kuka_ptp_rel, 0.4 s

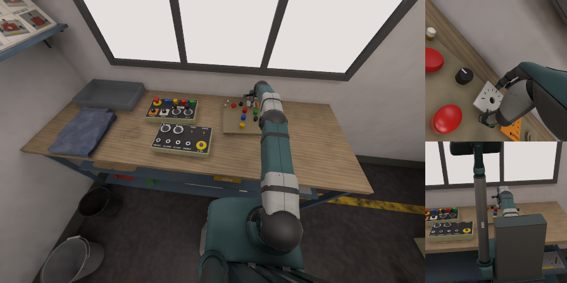R joints 3 75 35 33 -6, 858 -27 52, 0 -6 -100, 100 4 0, 36, tips 16 11 125, 16 80 125, 6 44 67. Torso joints 607. Base. Camera 12 179 747, 57 5 -82, 9 -100 0

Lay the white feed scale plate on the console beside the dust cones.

PTP_REL {A1 -2.59, A2 -15.25, A3 20.75, A4 -6.83, A5 7.03}
GRIP(20.8)
